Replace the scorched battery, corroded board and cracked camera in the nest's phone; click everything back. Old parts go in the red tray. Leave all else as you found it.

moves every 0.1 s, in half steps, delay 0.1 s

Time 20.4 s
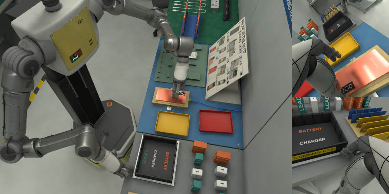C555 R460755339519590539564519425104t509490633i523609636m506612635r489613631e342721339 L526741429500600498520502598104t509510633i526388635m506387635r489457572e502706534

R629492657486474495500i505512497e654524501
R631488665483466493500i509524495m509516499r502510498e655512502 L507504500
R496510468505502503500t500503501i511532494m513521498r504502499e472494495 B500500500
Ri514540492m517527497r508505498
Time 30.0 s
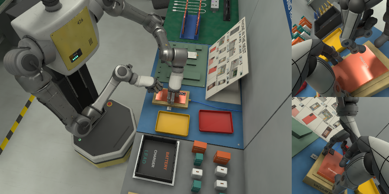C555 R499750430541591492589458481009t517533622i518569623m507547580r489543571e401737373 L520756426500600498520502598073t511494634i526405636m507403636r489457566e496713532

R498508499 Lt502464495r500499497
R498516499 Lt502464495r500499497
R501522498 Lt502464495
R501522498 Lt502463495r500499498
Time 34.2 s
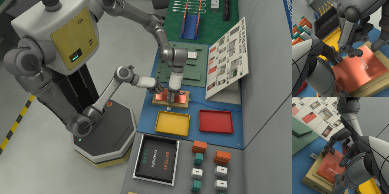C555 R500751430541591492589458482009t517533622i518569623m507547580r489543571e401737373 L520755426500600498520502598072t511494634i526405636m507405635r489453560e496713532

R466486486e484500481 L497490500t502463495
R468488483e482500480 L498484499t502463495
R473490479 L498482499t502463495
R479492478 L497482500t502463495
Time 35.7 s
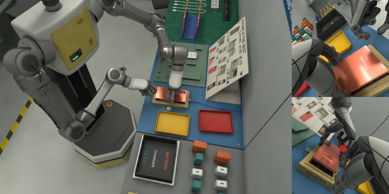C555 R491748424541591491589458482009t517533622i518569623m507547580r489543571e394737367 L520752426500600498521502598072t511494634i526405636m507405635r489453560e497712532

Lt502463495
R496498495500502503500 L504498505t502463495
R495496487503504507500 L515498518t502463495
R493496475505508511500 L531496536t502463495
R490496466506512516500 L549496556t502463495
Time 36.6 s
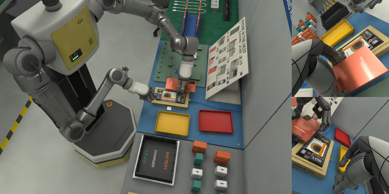C555 R487747414523597493592476469009t517533622i518569623m507547580r489543571e394737368 L536751444500600499520501598072t511494634i526405636m507405635r489453560e498704542

R489494463506512519500 L567496574503498500500t502463495
R490494473504510515500 L564494572t502463495
R493494483501506508500 L550506557t502463495
R496498492 L527526531t502463495
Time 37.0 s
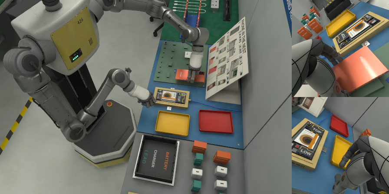C555 R485746407511599496591489461009t517533622i518569623m507547580r489543571e395737368 L551751460500600499519501598072t511494634i526405636m507405635r489453560e500696548

L511534512t502463495
L500526503t502463495
L497514500t502463495
Lt502463495
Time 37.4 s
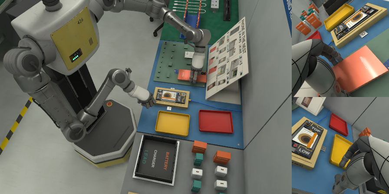C555 R485747407510599496591489460009t517533622i518569623m507547580r489543571e395737368 L554757463500600499519501598072t511494634i526405636m507405635r489453560e499697547

Lt502463495
Lt502463495
Lt501481499i499509500m499510499
Lt500501500i500501500m500501500
Li500499500m500499500
hold
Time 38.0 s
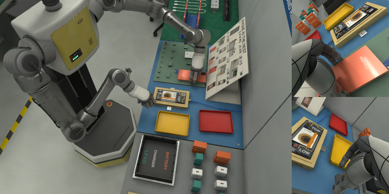C555 R485747407510599496591489460009t517533622i518569623m507547580r489543571e395737368 L554758463500600500519500598075t511496634i526405636m507405635r489453560e499698547

Lt500499500i500499500m500499500
Lt500499500i500499500m500499500
Lt499504500i500494500m500494500
Lt499506500i500493500m500492500r500502505
Li500495500m500494500
Lt500501500m500498500r500501506
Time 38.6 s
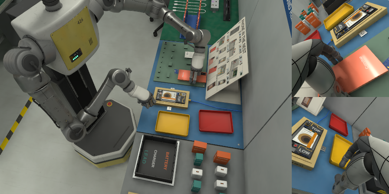C555 R485747407510599496591489460009t517533622i518569623m507547580r489543571e395737368 L554758463500600500519500598085t510500634i526399636m507398635r489453561e499698547

Lr500501506
Lr500501505
L498496499r500502504
L498492499r500501502
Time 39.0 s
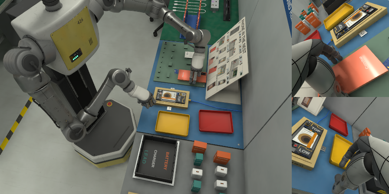C555 R485747407510599496591489460009t517533622i518569623m507547580r489543571e395737368 L554758463500600500519500598088t510501634i526397636m507396635r489456569e499698547

L496486499
L493478500
L489470502
L484460501
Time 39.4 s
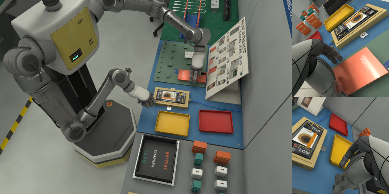C555 R485747407510599496591489460009t517533622i518569623m507547580r489543571e395737368 L553755463500600500519500598088t510501634i526397636m507396635r489457571e500697548

L486464502
hold
L496496499
R498498499
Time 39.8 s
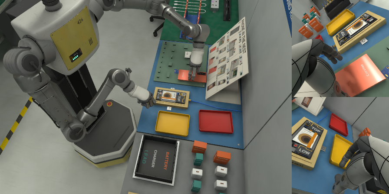C555 R485747407510599496591489460009t517533622i518569623m507547580r489543571e395737368 L551749463500600500519500598088t510501634i526397636m507396635r489457571e499694551

hold
Li499499500m500502500
Lt500502500i497497500m499515498
Lt499505500i494494500m498543481
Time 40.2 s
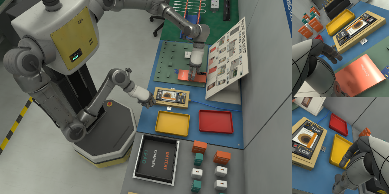C555 R485746407510599496591489460009t517533622i518569623m507547580r489543571e395737368 L551749463500600500519500598088t510501634i526396636m507397635r489457571e499694551

Lt499508499i493493499m499549460
Lt499507499i493495499m501539454
Li496498499m501516468
hold
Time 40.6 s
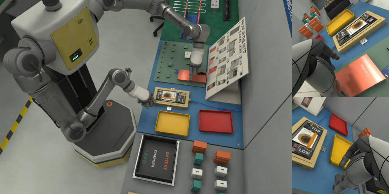C555 R485746407510599496591489460009t517533622i518569623m507547580r489543571e395737368 L551749463500600500519500598073t509509633i517389635m506451592r489457571e499694551

Lm500501493
Lm501500495
L494496491t501494501i500503501
L486498478t502491501i500506501
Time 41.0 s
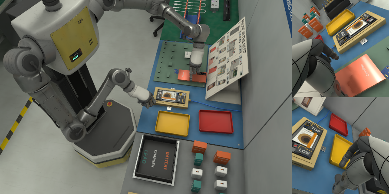C555 R485746407510599496591489460009t517533622i518569623m507547580r489543571e395737368 L551749463500600500519500598073t509510633i517388634m507453581r489457571e499694551

L476500458t502489501i500509501
L463500437500502503500t502489500i500510500
L456502423t502490499i500510500
L453502413499500504500t502490496i500510497
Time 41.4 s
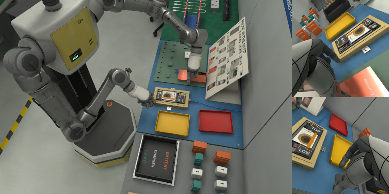C555 R485746407510599496591489460009t517533622i518569623m507547580r489543571e395737368 L546750453499600500520500598054t511496634i517400636m507453580r489457571e501697547

L450502411t502491492i499511493
L450502411499500502500t503490490i500510490
L451502414499502502500t501496494i500507492
L454502419498502503500t501497496i500504495
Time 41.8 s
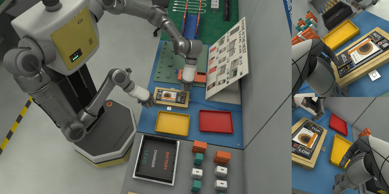C555 R485746407510599496591489460009t517533622i518569623m507547580r489543571e395737368 L535751433496600500520501598033t514483625i516414627m507453580r489457571e503703535

L464508436t501498498i500503498
L478520462i500502499
L489520485t500499501i500501500
Lt499499503i500504499m500500499r500500499
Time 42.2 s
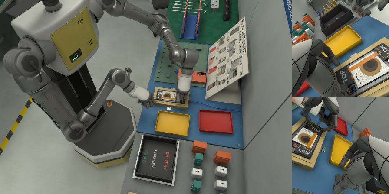C555 R485746407510599496591489460009t517533622i518569623m507547580r489543571e395737368 L529754422495600500521501598029t514481622i516418624m507453580r489457571e503709525

L497500500500500500500t500501501i500500499m499500500r500500501
Lt500499499i500501499
Li500498500r500500501
Lt500499498
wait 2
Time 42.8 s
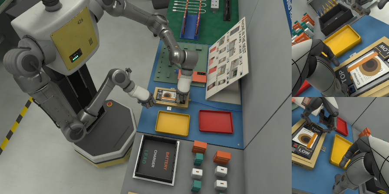C555 R485746407510599496591489460009t517533622i518569623m507547580r489543571e395737368 L529755422494600500521502598028t515480622i517418623m506453580r489457572e503709525

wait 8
L497500498
L497506498
L497510500
L497512500
L497508500
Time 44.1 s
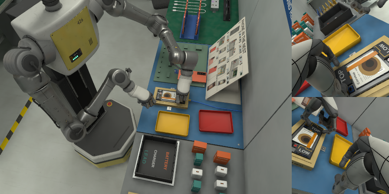C555 R485746407510599496591489460009t517533622i518569623m507547580r489543571e395737368 L529756422494600500521502598028t515480622i517418623m506453580r489457572e503710525

hold
L498502499
hold
Lt500497501i500503500
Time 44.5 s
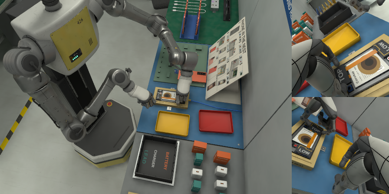C555 R485746407510599496591489460009t517533622i518569623m507547580r489543571e395737368 L529757422495600500521501598028t515480621i517418623m506453580r489457572e502710524

Lt500496501i500505500
hold
Lt501496500i500499500
Lt500498500i500502500
Lt500494499i501507498m501500497r500500497
Lt501489498i502512497
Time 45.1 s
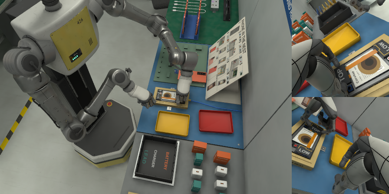C555 R485746407510599496591489460009t517533622i518569623m507547580r489543571e395737368 L529757422495600500520501598026t515479622i517420623m506453580r489457572e502710524

Lt501488498i502512497m501500496r500500497
Lt501487498m500500497r500500497
Lt501487498m500500497r500500497
Lt501488498m500500497r500500497
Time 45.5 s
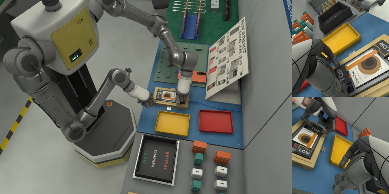C555 R485746407510599496591489460009t517533622i518569623m507547580r489543571e395737368 L529757421495600500520501598026t515479622i517421623m507453576r489457567e502710524

Lt501488498m500500497r500499497
L497500500t501488498m500500497r500499497
Lt501488498m500500497r500499497
L497498500t501488497i502513496m500500497r500499497
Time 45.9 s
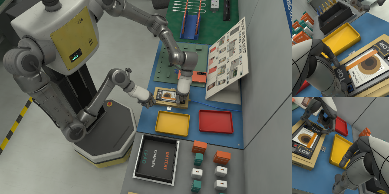C555 R485746407510599496591489460009t517533622i518569623m507547580r489543571e395737368 L529757422495600500520501598025t515479622i517421624m507453572r489456564e502710524

Lt501488497m500500497
L496496499t501488497m500499498r500499498
Lt501488497m500499498r500499499
L497494500t501488497m500498499r500499499
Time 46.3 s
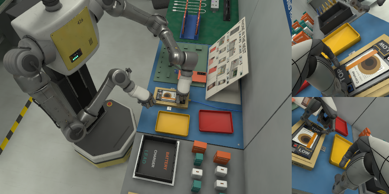C555 R485746407510599496591489460009t517533622i518569623m507547580r489543571e395737368 L529757422494600500520502598026t515479622i517421624m507453569r489454561e502710525

Lt501488497m500499499
Lt501488498
Lt501488498
Lt501488497
Lt501488497
L497492498t501488497
Lt501488497
L496490499t501488497e498504496
L497488500
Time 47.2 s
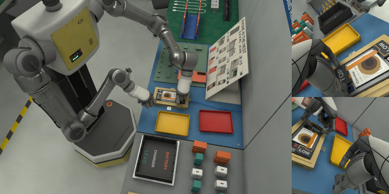C555 R485746407510599496591489460009t517533622i518569623m507547580r489543571e395737368 L529757422494600500520501598026t515478623i517421624m507451568r489454560e502710525

L497490500
L498490499
L498490499
L497490500
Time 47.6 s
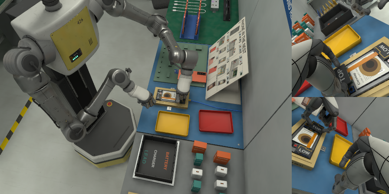C555 R485746407510599496591489460009t517533622i518569623m507547580r489543571e395737368 L529755422495600500521502598026t515478623i517421624m507451568r489454560e502710524

hold
hold
hold
L499490509
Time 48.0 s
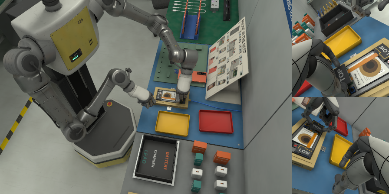C555 R485746407510599496591489460009t517533622i518569623m507547580r489543571e395737368 L529754422495600500521502598026t515478623i517421624m507451568r489454560e503710525

L501482523
L504486554
L506494585
L509498602
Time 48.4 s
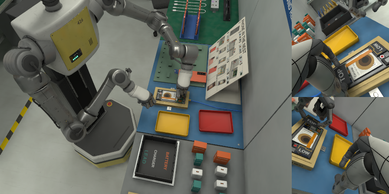C555 R485747407510599496591489460009t517533622i518569623m507547580r489543571e395737368 L530752430495600499521502598026t515478623i517421624m507451568r489454560e502707530

L508498606
L508498606
L508498606
L511500606
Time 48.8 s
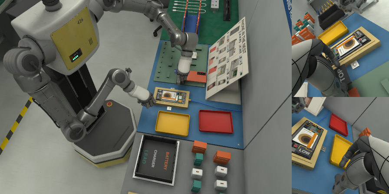C555 R485746407510599496591489460009t517533622i518569623m507547580r489543571e395737368 L532751453495600499520502598026t515478623i517421624m507451568r489454560e496700549

L510500607e466464562
L510498607502498501500
L508498606
L508504596
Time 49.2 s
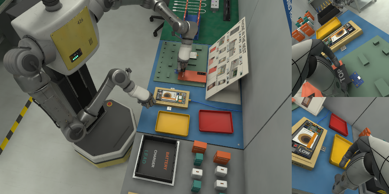C555 R485746407510599496591489460009t517533622i518569623m507547580r489543571e395737368 L535751477495600499520502598026t515478623i517421624m507451568r489454560e488691564

L507514581
L505530548
L502542518
L498538503
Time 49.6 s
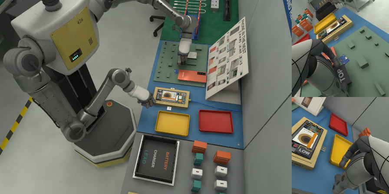C555 R485746407510599496591489460009t517533622i518569623m507547580r489543571e395737368 L537756491494600499520502598026t515478623i517421624m507451568r489454560e483686571

L498524499
hold
L496500499
hold
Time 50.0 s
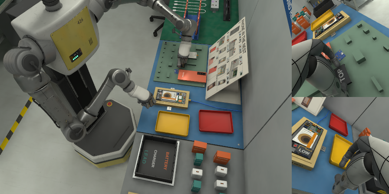C555 R485746407510599496591489460009t517533622i518569623m507547580r489543571e395737368 L537761492494600499520502598026t515478623i517421624m507451568r489454560e482690569

Lt501491498i501509497
Lt500497499i500503499
Lt500501500i500499500
hold
Lt500501500i500498500
Lt500502500
Lt500502500i500497500m500501502r500501502
Lm500501506r500501505
Lr500501506
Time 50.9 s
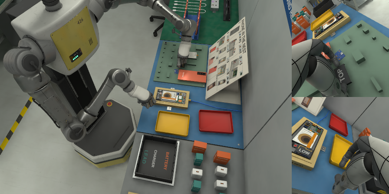C555 R485746407510599496591489460009t517533622i518569623m507547580r489543571e395737368 L537761492494600500520502598029t515480622i517419624m507452568r489454560e482690569

Li499500500m500500507r500501506
Lm500500506r500501505
Lm500500506r500501505
hold
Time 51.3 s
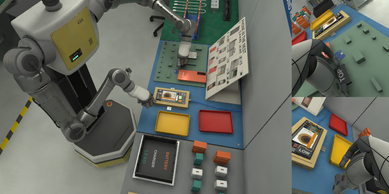C555 R485746407510599496591489460009t517533622i518569623m507547580r489543571e395737368 L537761492494600500520502598030t514481622i516417624m507452576r489456568e482690569

L498494499
L498480499
L495466497
L485456480
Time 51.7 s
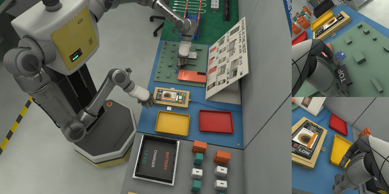C555 R485746407510599496591489460009t517533622i518569623m507547580r489543571e395737368 L537760491494600500520502598030t514481622i516417624m507452580r489456571e483689570

L472454456t500499500i500501500
L462468432500500497500t501496500i501505500
L454488416t500498500i500503500
L450498408500500497500t500501500i500501500
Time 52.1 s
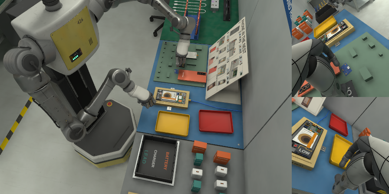C555 R485746407510599496591489460009t517533622i518569623m507547580r489543571e395737368 L532751483495600500520501598028t515480622i516419624m507452580r489456571e484687570

L450498408t500498500i500501500
L450498408500500497500t500499500i501504499
L448498410t500494499i501509498m500501497r500500497
L447498409500502497500t500499500i500501500m500501501r500501500
